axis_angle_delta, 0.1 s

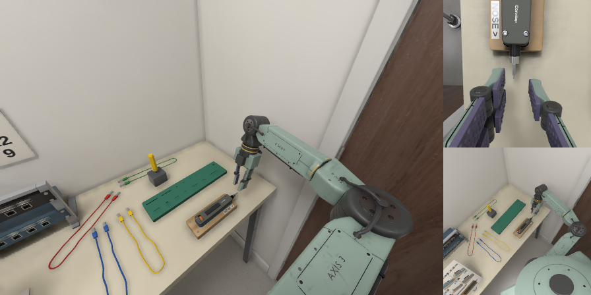R 661 -235 75, -11 24 -97, 91 42 0, 26. Base. Camera 240 -27 567, 79 -25 -57, -30 -95 0

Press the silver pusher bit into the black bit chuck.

position: 0.0 0.0 4.2; gripper: 6.0
base: 0.0 0.0 0.0
